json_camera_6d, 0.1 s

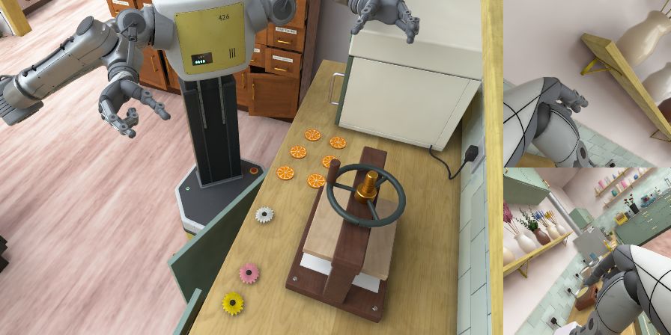R -204 -88 681, 76 60 -25, -60 51 -61, 46, tips 12 8 134, 16 92 136, 7 47 80, -11 44 72. L 301 -320 803, -30 78 -54, -94 -15 30, 104, tips 9 10 133, 25 -112 135, 6 -113 135, -11 -113 131. Camera 1801, -2 -65 -76
{"right": {"position": [-0.204, -0.088, 0.681], "rotation": [0.239, -0.619, -0.748, -0.602, 0.510, -0.614], "gripper": 0.046, "thumb": [0.012, 0.008, 0.134], "index": [0.016, 0.092, 0.136], "middle": [0.007, 0.047, 0.080], "ring": [-0.011, 0.044, 0.072]}, "left": {"position": [0.301, -0.320, 0.803], "rotation": [-0.151, -0.602, -0.784, -0.942, -0.151, 0.298], "gripper": 0.104, "thumb": [0.009, 0.010, 0.133], "index": [0.025, -0.112, 0.135], "middle": [0.006, -0.113, 0.135], "ring": [-0.011, -0.113, 0.131]}}

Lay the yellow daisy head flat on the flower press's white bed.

{"right": {"position": [-0.186, -0.040, 0.698], "rotation": [0.292, -0.563, -0.773, -0.567, 0.549, -0.614], "gripper": 0.043, "thumb": [0.013, 0.010, 0.134], "index": [0.016, 0.090, 0.136], "middle": [0.006, 0.047, 0.081], "ring": [-0.011, 0.044, 0.071]}, "left": {"position": [0.301, -0.320, 0.803], "rotation": [-0.151, -0.603, -0.783, -0.942, -0.152, 0.299], "gripper": 0.104, "thumb": [0.009, 0.010, 0.133], "index": [0.025, -0.112, 0.135], "middle": [0.006, -0.113, 0.135], "ring": [-0.011, -0.113, 0.131]}}
